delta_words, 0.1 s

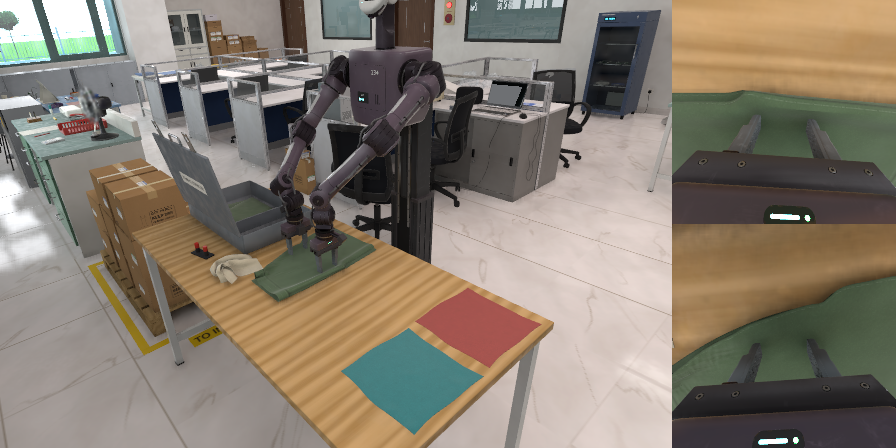R -198 848 1506, 0 100 0, 76 0 65, 60. L -78 847 1366, 0 100 0, -76 0 -65, 60. Base. Camera 1674, -2 44 90, 100 5 0

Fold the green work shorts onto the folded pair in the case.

R right 1 down 2 L down 2 B500500500
